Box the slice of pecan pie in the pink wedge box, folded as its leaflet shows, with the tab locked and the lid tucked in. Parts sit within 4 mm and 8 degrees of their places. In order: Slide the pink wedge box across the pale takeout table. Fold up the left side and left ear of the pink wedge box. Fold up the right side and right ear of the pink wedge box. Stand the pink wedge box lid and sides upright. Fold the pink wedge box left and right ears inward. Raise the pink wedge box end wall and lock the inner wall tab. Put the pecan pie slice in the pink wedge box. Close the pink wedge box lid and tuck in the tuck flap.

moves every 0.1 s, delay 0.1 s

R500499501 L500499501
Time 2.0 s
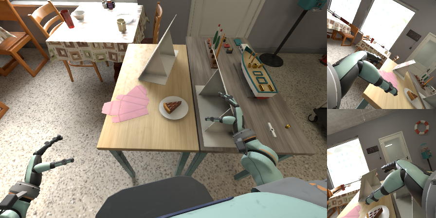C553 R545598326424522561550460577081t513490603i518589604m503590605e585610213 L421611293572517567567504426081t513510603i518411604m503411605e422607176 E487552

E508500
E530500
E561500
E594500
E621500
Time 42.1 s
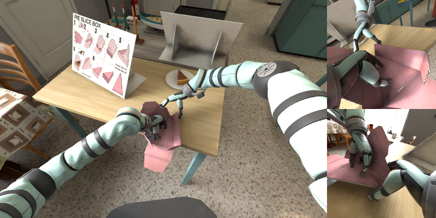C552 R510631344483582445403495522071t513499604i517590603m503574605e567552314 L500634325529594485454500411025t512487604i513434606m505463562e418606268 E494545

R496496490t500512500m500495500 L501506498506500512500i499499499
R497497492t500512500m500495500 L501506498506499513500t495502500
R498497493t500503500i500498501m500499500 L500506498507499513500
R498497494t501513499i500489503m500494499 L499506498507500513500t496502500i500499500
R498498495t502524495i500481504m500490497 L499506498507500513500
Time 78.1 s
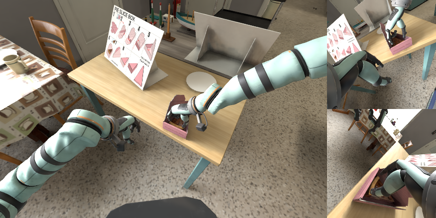C552 R514622328497600495413500550030t513510604i513568606m505536562e587526306 L477612308522597490470497405022t513485605i513437605m505463562e403604259 E494545

R498510496i500501500
R499509497i500502500m500500501
R500508498
R501505501
R502502503t501500500
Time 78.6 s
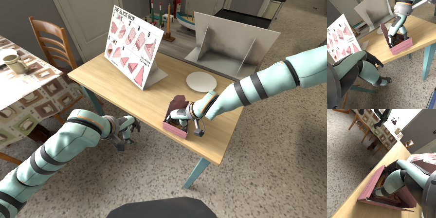C552 R514628327497600495413500550029t512511604i513568605m505537563e588533307 L477612308522597490470497405022t513485605i513437605m505463562e403604259 E494545

R502501502
hold
hold
hold
L508491506503499499500
R501498500 L516484513506498499500
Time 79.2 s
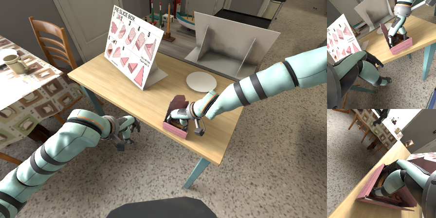C552 R514628328497600495413500550029t513511604i513568605m505537563e588534307 L477611309522597491470498405022t513485605i513437605m505463562e404604261 E494545

R501495500 L519483516508498499500
R500490498 L519483516508498499500
R499485497 L518482515508498499500
R499483497501500499500t500503500i500497500 L518482515508498498500
R499487496506499496500t500505500i500495500 L518482515508498498500
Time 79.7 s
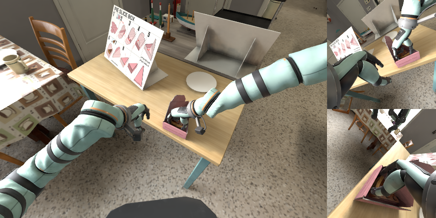C552 R514625328497600495413500550029t513511604i513568605m505537563e588530306 L486603317524597504473510404022t513485605i513437605m505463562e412603268 E494545

R500492495511499493500i500495500e500499500 L518482515507498498500
R500495495513500493500t500504500i500495500e500503501 L518482515507498498500
R500495495514500493500t500504500i500495500 L518482516508498499500
R500495494514499492500t500504500 L518482515508498499500
R500497493513499492500t499500500i500498500 L517484514508498498500t500502500i500498500
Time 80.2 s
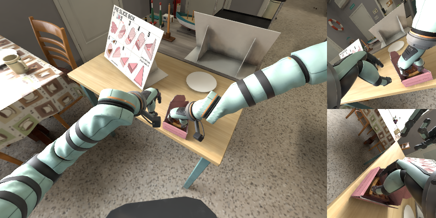C552 R515620326508599514413500549020t513517604i513561605m505537563e588529306 L497594327526595518478524406022t513485605i513437605m505463562e422600277 E494545

R499498493513500492500t500507499i501492498m500500499 L516488514508498498500
R498499493514500492500t500501500i500499500 L515493514508497498500
R498500493514500492500t500504499i500496499 L511505511508498499500
R498500493513500492500t500499501i500503501e481508509 L508514507507499499500
R498500493513499491500i500502500m500500501 L504512504504499499500
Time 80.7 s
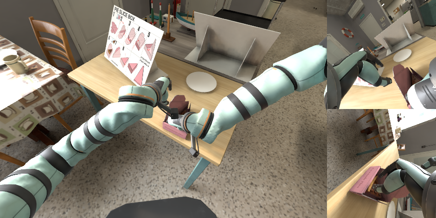C552 R515620324522589539413501549013t513521604i513556605m505537562e582534309 L505591336527591532482538409025t512486605i513435605m505463562e428598280 E494545

R499500493514499491500 L501506502502499499500
R499500493513500493500
R499500493512500494500
R499500495508500495500
R500499498504500497500
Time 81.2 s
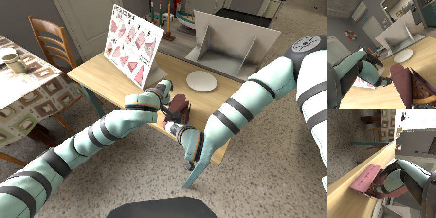C552 R515619321533573559412501548015t513520605i513558605m505537563e572541313 L507594337528589536484541410025t512487605i513435605m505463562e428599279 E494545

R500499499
hold
hold
hold
R499503499 L505509501502502500500
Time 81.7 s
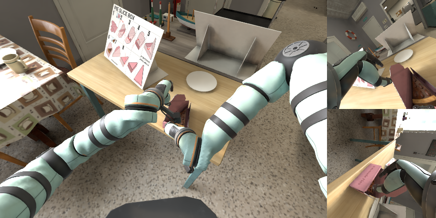C552 R515620321535571562412502548015t513520605i513558605m505537563e571542313 L507594337528589536484541410025t512487605i513435605m505463562e428599279 E494545

R499507499500501500500 L510519503503503500500e496499498
R499508499 L509520505
R500506499 L506516506500502499500
R500503499 L504509504498507499500
R501502500t502500500 L502502502497513500500
